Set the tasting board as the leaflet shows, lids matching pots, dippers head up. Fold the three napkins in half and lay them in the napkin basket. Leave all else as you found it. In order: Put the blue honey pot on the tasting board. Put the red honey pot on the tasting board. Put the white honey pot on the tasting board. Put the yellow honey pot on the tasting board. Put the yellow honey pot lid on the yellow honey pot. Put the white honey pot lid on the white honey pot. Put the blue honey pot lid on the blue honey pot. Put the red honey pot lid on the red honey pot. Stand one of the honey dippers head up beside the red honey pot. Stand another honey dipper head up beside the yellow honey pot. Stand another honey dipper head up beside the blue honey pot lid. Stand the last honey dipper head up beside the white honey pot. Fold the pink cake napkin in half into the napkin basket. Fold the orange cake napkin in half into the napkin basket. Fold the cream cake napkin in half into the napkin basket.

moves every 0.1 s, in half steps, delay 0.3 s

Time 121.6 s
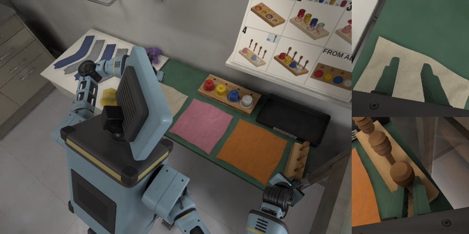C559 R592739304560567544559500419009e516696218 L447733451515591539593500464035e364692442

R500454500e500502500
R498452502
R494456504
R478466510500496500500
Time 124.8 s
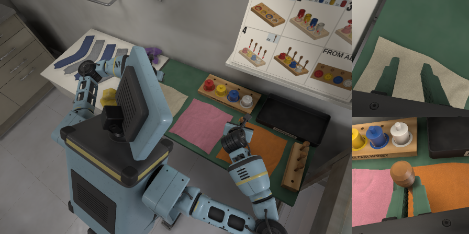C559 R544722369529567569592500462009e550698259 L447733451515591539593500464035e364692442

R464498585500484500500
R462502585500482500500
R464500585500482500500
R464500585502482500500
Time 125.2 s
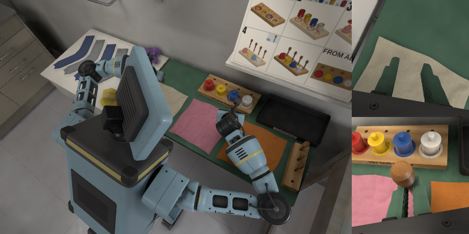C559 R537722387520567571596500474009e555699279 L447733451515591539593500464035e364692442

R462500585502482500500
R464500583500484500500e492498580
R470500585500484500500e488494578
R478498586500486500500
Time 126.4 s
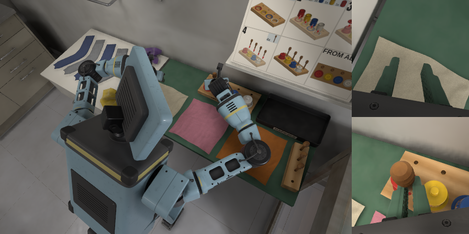C559 R523722433499567574600500502009e549701321 L447733451515591539593500464035e364692442

R502500512
R506498524
R509498536
R509498544
R507500548
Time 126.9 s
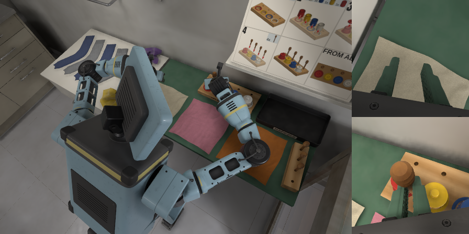C559 R523722434499567574600500502009e548701323 L447733451515591539593500464035e364692442

R507502550e479492538
R505508548
R501512546
R499524542
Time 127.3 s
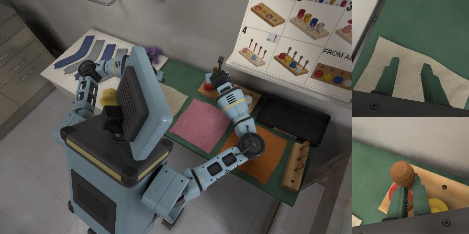C559 R525722444498567574600500502009e544700332 L447733451515591539593500464035e364692442

R499532534
R498536524
R500534516
R500530508
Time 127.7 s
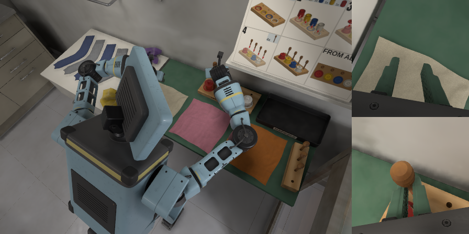C559 R525726454499567574600500502009e539702339 L447733451515591539593500464035e364692442

R500522504
R498512502
hold
hold
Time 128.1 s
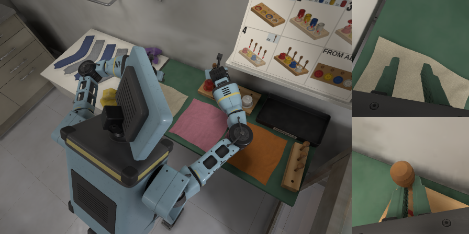C559 R525732456499567574600500501009e537705341 L447733451515591539593500464035e364692442

hold
R502500500
R504500500
R506502498
R504506498
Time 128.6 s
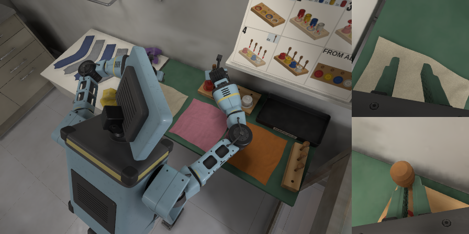C559 R525733457499567574600500501009e537705341 L447733451515591539593500464035e364692442

R500508500
R500508502
R500510500
R500500500
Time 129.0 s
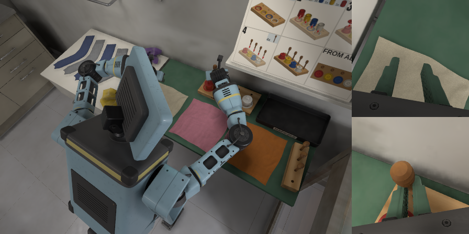C559 R526734456499567574600500501009e538706340 L447733451515591539593500464035e364692442

hold
hold
hold
hold
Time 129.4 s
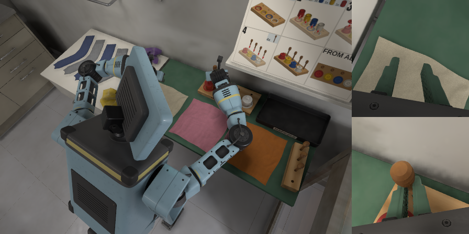C559 R526734456499567574600500501009e538706340 L447733451515591539593500464035e364692442

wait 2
R500502502
R500504502
R500508504
R500510504
R500500502
hold
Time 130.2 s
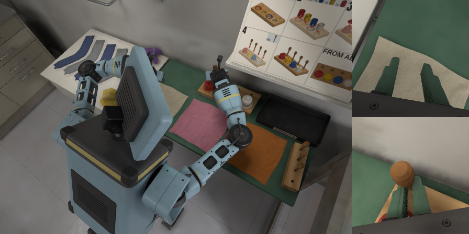C559 R526734456499567574600500501009e537706341 L447733451515591539593500464035e364692442

hold
hold
hold
hold
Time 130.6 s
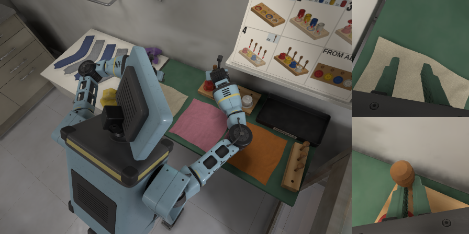C559 R526734457499567574600500501009e537706341 L447733451515591539593500464035e364692442

R500502502
R500504502
R500508502
R500510502
R500510502
R500508502
R500508502
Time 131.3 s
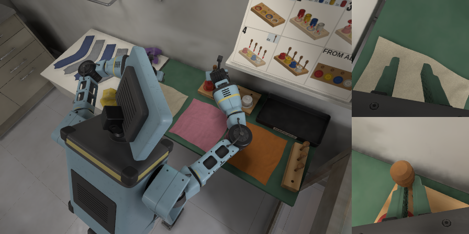C559 R526735457499567574600500501009e537707341 L447733451515591539593500464035e364692442

R500506502
R500506502
R500506502
R500506502
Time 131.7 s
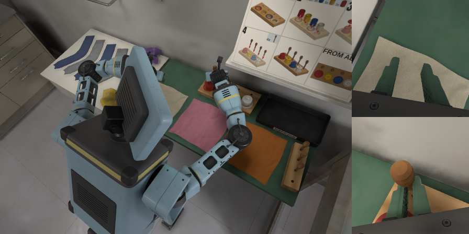C559 R526736457499567574600500501009e537707341 L447733451515591539593500464035e364692442

R500506502
R500506502
R500506502
R500506502
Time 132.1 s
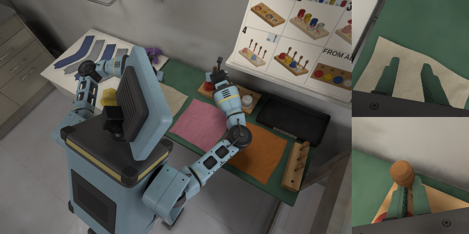C559 R526737457499567574600500501009e537708341 L447733451515591539593500464035e364692442

R500506502
R500506502
R500506502
R500508502
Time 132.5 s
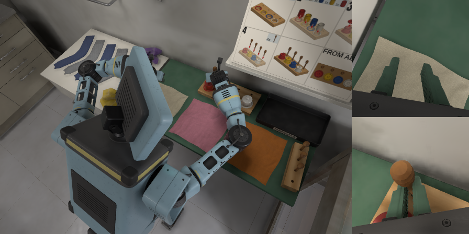C559 R526738457499567574600500501009e537708340 L447733451515591539593500464035e364692442

hold
R500510502
hold
hold
R500510504
R502510504
R502510502
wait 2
R500510500
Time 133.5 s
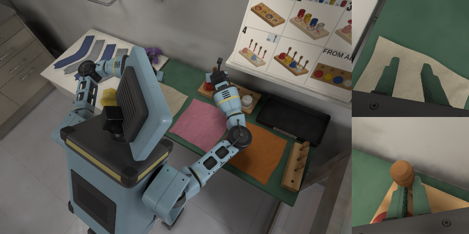C559 R526738457499567575600500502009e537709340 L447733451515591539593500464035e364692442

R498510500
R498512502
hold
R498510504
R496510504
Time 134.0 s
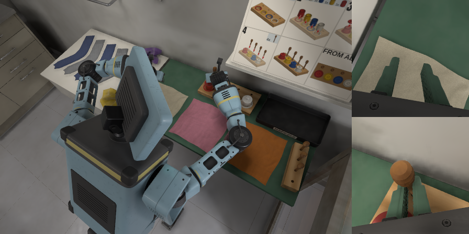C559 R526738456499566575600500501009e537709340 L447733451515591539593500464035e364692442

R498512506
R498510508
R500510508
hold
R502510508
R504510508
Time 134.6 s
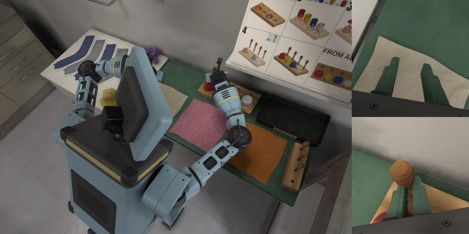C559 R526738457499567574600500501009e537709341 L447733451515591539593500464035e364692442

hold
R504510504
R502510502
R502510500
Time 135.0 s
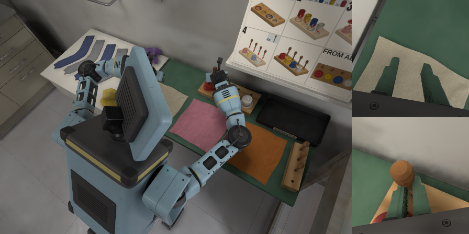C559 R526738457498567574600500502009e537709341 L447733451515591539593500464035e364692442

R502510498500498500500
R502510496
hold
hold
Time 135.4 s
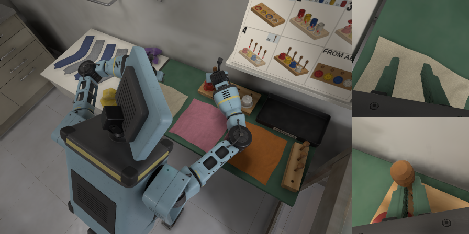C559 R526738457498566575600500502009e537709340 L447733451515591539593500464035e364692442

R502512496
hold
R502512494
hold
R500512492
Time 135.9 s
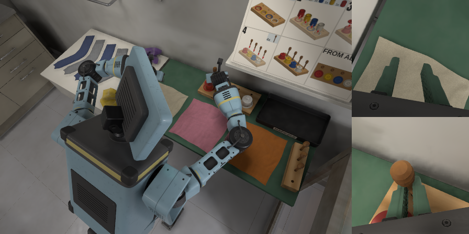C559 R526738456498565576600500503009e538709339 L447733451515591539593500464035e364692442

R500512494
hold
R498512496
R496512494
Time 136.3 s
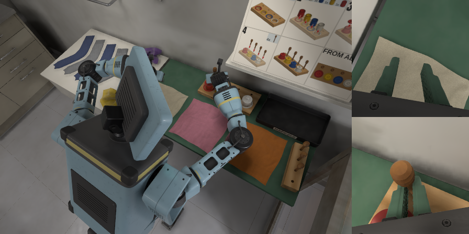C559 R526738456498565576600500503009e538709339 L447733451515591539593500464035e364692442

R494512494
R492512496
R492512498
R490512498
R488512498
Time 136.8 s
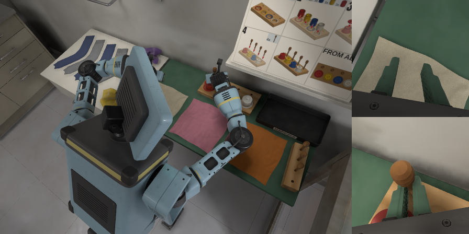C559 R526738456499565576600499502009e538709339 L447733451515591539593500464035e364692442

R488512502
R486512504
R486512504
R486512504
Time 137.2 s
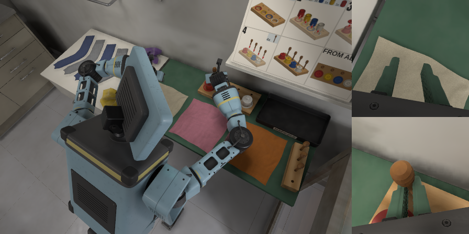C559 R526738456500566575600499502009e538709340 L447733451515591539593500464035e364692442

R488510506
R490510506
R494510504500500504500
R496510502500502502500
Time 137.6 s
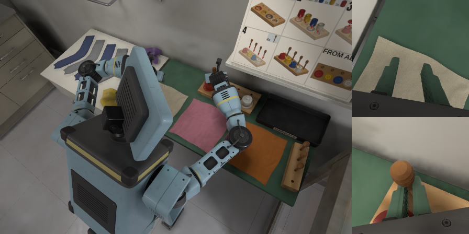C559 R526738456500567575600499502009e537709340 L447733451515591539593500464035e364692442

R498510502500502502500
R500510500
hold
R502510500498502502500
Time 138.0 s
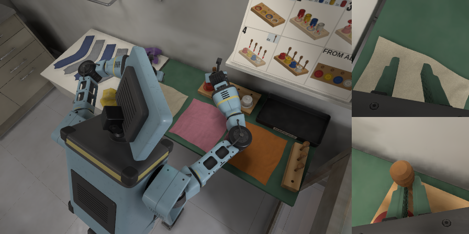C559 R526738456500567575600499501009e537709340 L447733451515591539593500464035e363692442

hold
R500510502
R502512502
R504512502
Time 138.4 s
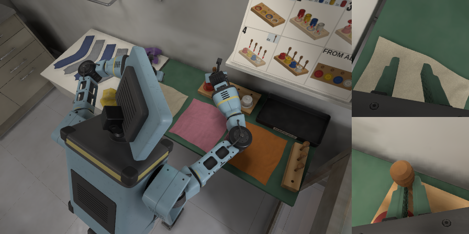C559 R526738456500566575600500500009e537709340 L447733451515591539593500464035e363692442

R506510502
hold
R508512502
R510512500
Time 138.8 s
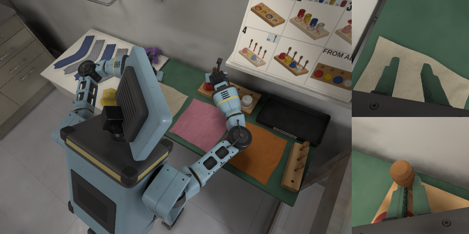C559 R526738456500567575600500500009e537709340 L447733451515591539593500464035e364692442

hold
R510510498
R512512496
R512512494
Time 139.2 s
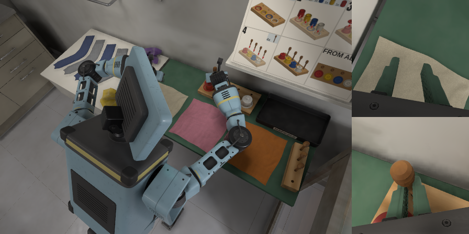C559 R526738456499566575600501500009e537709340 L447733451515591539593500464035e363692442

R512512494
R514512492
R514512490
R512512488
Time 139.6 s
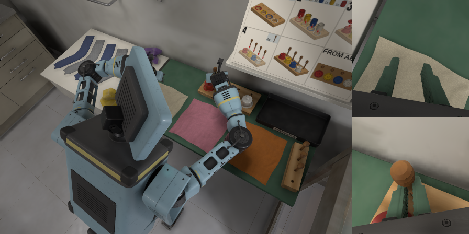C559 R526738456499565576600501501009e538710339 L447733451515591539593500464035e364692442

R514512488
R512514490496502498500
R510512494
R508510498496500498500
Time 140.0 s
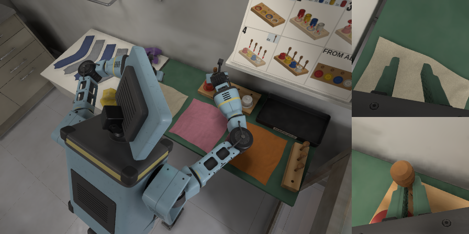C559 R526738456499565576600501501009e538710339 L447733451515591539593500464035e363692442

R506508500
R504506502496498498500
R502508502
R500508502498498498500
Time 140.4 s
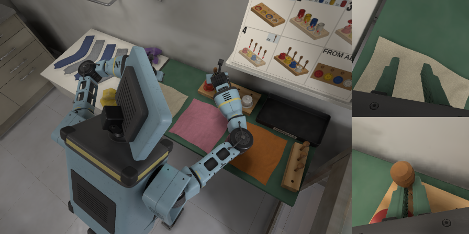C559 R526738456498565576600502501009e538710339 L447733451515591539593500464035e364692442

R500510502
R496510502
R490510502
R490510504
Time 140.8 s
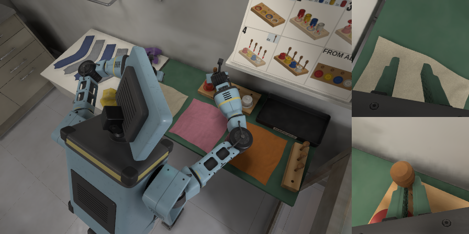C559 R526738456498566575600500503009e538710339 L447733451515591539593500464035e364692442

R492510504498498502500
R492510506
R490510508
hold
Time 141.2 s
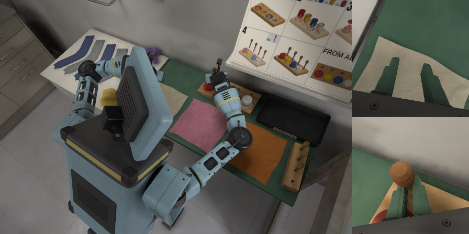C559 R526738456498566575600499503009e538710340 L447733451515591539593500464035e364692442

R488510510
R488510512
R490510510
R494510504500500502500
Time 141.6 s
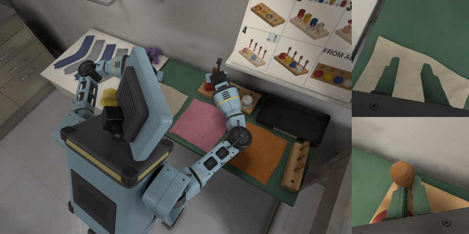C559 R526738456498567575600499503009e537710340 L447733451515591539593500464035e364692442

R496506498
R498504496500500502500
R496502500500500502497
R496504504498502502500
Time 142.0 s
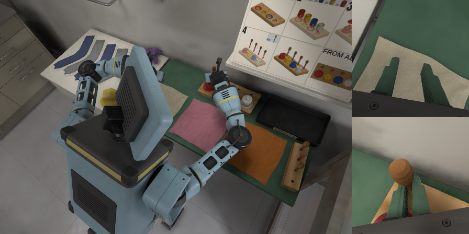C559 R525738457499566575600499502009e537710341 L447733451515591539593500464035e363692442

R498506504
R498508502500500502497
R498510502500500502497
R500510502500500500497
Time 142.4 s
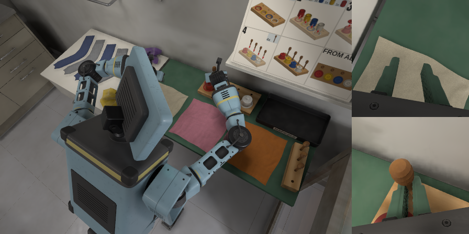C559 R526738457500567575600499501008e537710341 L447733451515591539593500464035e364692442

R500512500500500500497
R500512500500500502497
R500512500498500502497
R500512502498500500497
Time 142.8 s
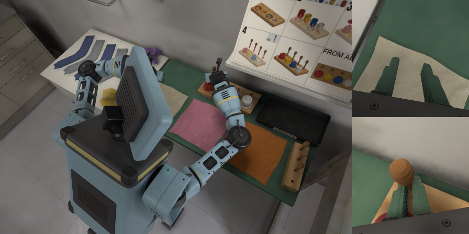C559 R526738457500566575600499501008e537710340 L447733451515591539593500464035e364692442

R500510500498500500497
R500512500498500500497
R500510500498502500497
R500512492498502500497
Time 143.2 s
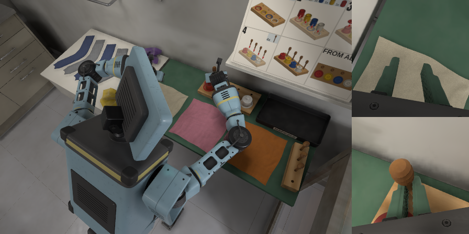C559 R526738457499566575600500501008e537710340 L447733451515591539593500464035e364692442

R500512492498500502497
R498512494
R500512496
hold
